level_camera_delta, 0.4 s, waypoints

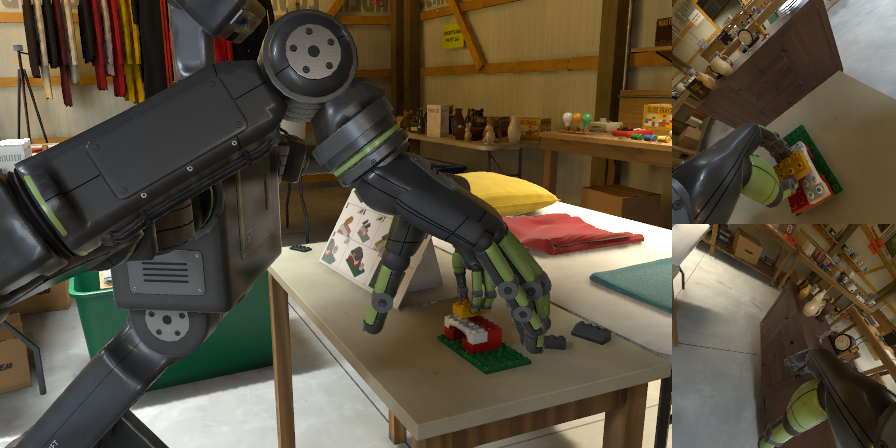R 83 186 439, 0 100 0, 99 0 -17, 96, tips 15 -12 123, 21 106 124, 4 106 125, -13 107 122, -28 104 102. L 242 411 1063, 1 100 0, -37 0 93, 25, tips 15 -26 124, 25 -67 125, 6 -67 125, -10 -42 56, -22 -42 51. Base. Camera 496, -1 23 97, 100 3 0

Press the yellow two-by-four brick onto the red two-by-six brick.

R500500500500500500500 L502508498499500501485t504468487i497517495m500515493r500500500l501500500 B500500500
